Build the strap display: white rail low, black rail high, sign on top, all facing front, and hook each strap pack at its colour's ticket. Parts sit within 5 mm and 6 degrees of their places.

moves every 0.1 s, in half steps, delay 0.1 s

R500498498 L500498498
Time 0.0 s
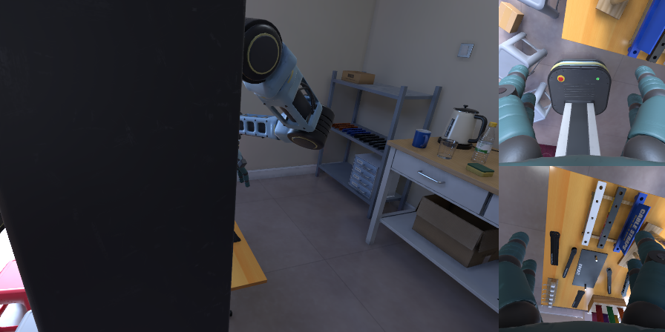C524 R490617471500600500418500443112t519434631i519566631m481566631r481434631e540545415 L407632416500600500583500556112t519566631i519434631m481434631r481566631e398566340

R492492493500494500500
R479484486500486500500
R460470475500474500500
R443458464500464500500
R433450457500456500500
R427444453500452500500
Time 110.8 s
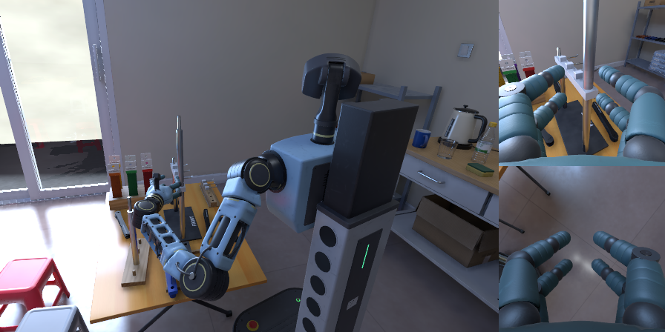C524 R571650597463590523553500585024t519480631i519520631m481520631r481480631e652591539 L434630488507501600600501493036t519526631i519474631m481474631r481526631e484634381

L468614411502474500500
L468614411502474500500
L464612411502474500500
L462612411500474500500
L458612413500472500500
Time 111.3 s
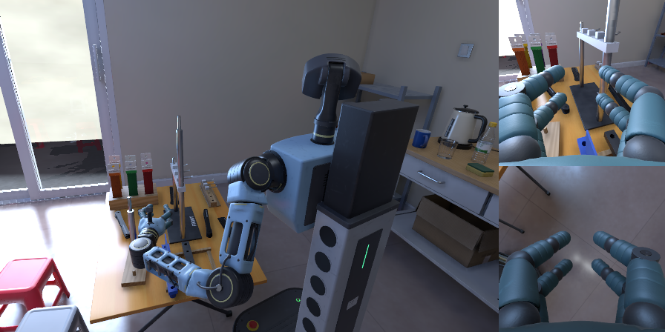C524 R571650597463590523553500585024t519480631i519520631m481520631r481480631e652591539 L428651471490500600600501510036t519526631i519474631m481474631r481526631e499639382

L454610416500472498500
L448610422500470498500
L443608430500470498500e487520537
L444598444498472498500
L451582458498476498500
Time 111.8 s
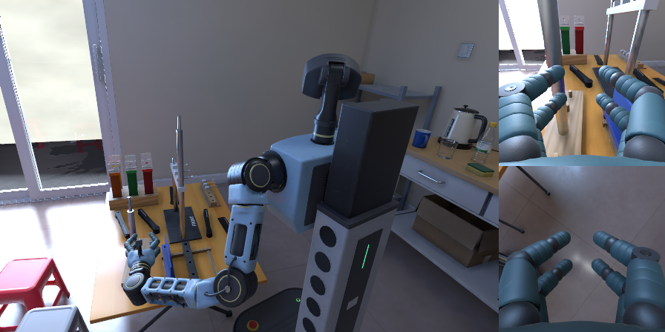C524 R571649597463590523553500585024t519480631i519520631m481520631r481480631e652591539 L417673455471499596596500529036t519526631i519474631m481474631r481526631e502644389

L466554473
hold
L492512493
hold
hold
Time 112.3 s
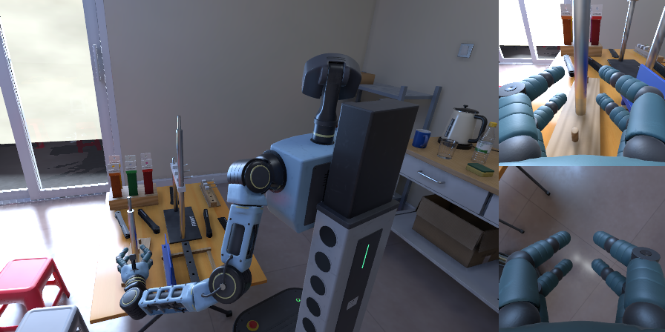C524 R571650597463590523553500585024t519480631i519520631m481520631r481480631e652591539 L412680452464500593593500536036t519526631i519474631m481474631r481526631e499646392

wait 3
L495500514
L488500531
L480498547
L476498552500498502500
L478498555
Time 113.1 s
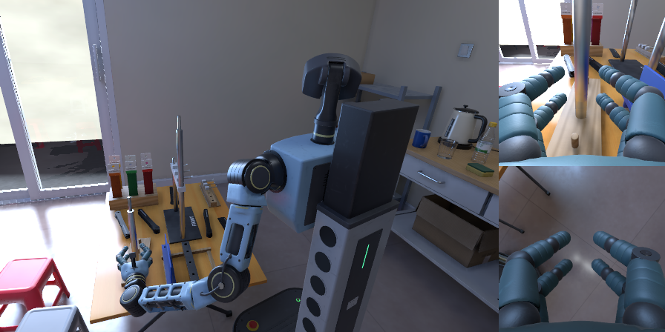C524 R571650597463590523553500585024t519480631i519520631m481520631r481480631e652591539 L410681457464500593593500536036t519526631i519474631m481474631r481526631e497647395

L478498551
L485498537
L492500521500500500500
hold
hold
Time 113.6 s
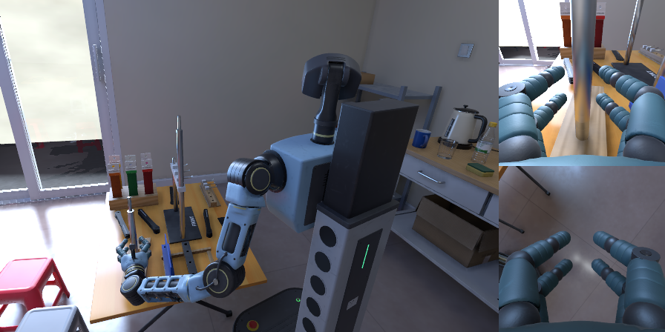C524 R571650597463590523553500585024t519480631i519520631m481520631r481480631e652591539 L407680465464500593593500536036t519526631i519474631m481474631r481526631e494648399

hold
Lt500494500i500505501m500507500r500495501
Lt500488500i500511501m500512500r500489501
Li500511500r500489500
Lt500496499i500506498m500507498r500494498
Lt500491495i500516493m500517492r500484493
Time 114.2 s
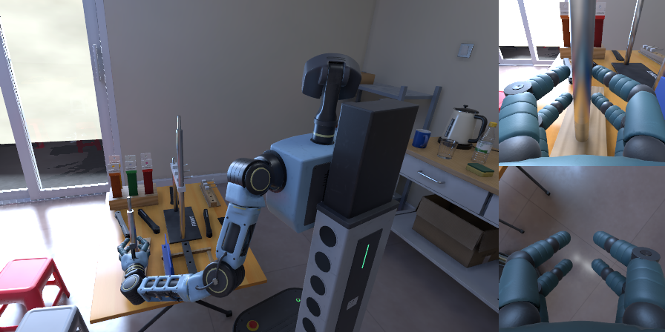C524 R571650597463590523553500585024t519480631i519520631m481520631r481480631e652591539 L407681465464500593593500536019t519517631i519481632m481482632r481518631e494648399

Lt500483492i500526487m500528486r500474487
L500496498t500480490i500530484m500531482r500470483
L500478500t500479489i500532482m500533480r500468481
L500458500m500533480r500467481
L500436500t500479490i500532481m500534480
